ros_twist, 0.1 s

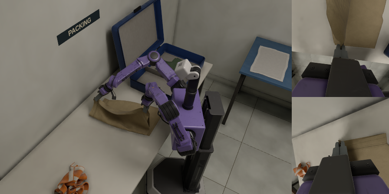R 661 -249 126, 63 9 -77, -40 -81 -43, 5. L 304 -90 197, 14 0 -99, -54 -84 -7, 4. Base. Camera 362 1131 1535, -3 -71 -70, -100 -1 5

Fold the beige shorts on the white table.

right_twist: {linear: {x: 0.023, y: 0.074, z: 0.002}, angular: {x: -0.01, y: 0.00, z: 0.14}}
right_gripper: {position: 0.004}
left_twist: {linear: {x: 0.012, y: 0.037, z: -0.002}, angular: {x: 0.00, y: 0.00, z: 0.08}}
left_gripper: {position: 0.000}
cmd_vel: {linear: {x: 0.000, y: 0.000}, angular: {z: -0.13}}
